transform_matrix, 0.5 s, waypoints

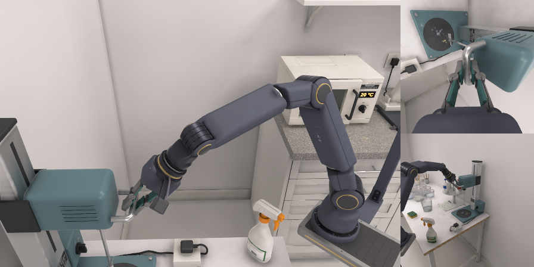R 416 472 1216, 44 45 -78, 54 56 63, 13. Camera -26 725 1740, 57 -60 -56, -73 -69 0
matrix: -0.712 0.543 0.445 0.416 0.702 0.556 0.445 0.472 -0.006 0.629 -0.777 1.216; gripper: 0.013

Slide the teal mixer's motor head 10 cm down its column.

matrix: -0.708 0.556 0.436 0.416 0.706 0.557 0.437 0.471 0.000 0.617 -0.787 1.182; gripper: 0.000
